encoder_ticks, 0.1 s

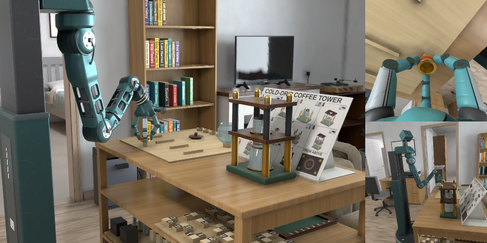R joints -27 10 124 -19 -97 -159, 421 137 869, -1 0 -100, -100 4 1, 36, tips 0 -24 152, 23 13 152, -24 14 152. Torso joints 643. Base. Camera -512 -1496 1273, 56 81 -18, 82 -57 -1
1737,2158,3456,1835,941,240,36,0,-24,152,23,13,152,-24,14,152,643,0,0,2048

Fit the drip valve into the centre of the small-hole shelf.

1736,2162,3460,1834,933,237,21,0,-6,144,0,0,139,0,0,139,643,0,0,2048
